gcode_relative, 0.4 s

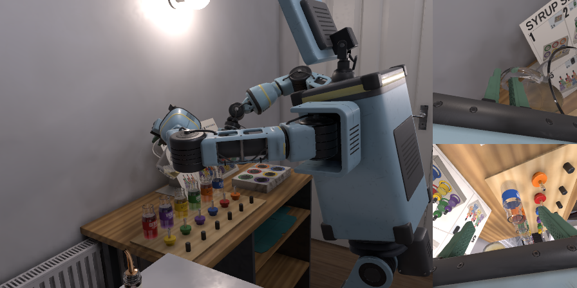R 564 -34 1021, 4 50 -87, -100 9 0, 110. L 686 216 1137, 84 -20 -50, -49 -69 -54, 15. Base. Camera -330 1117 1470, 61 -75 -26, -79 -61 -5

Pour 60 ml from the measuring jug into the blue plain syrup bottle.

T2 G91 G1 X-25.7 Y-42.5 Z-1.1 A9.9 B-6.2 C-2.4 S0.0
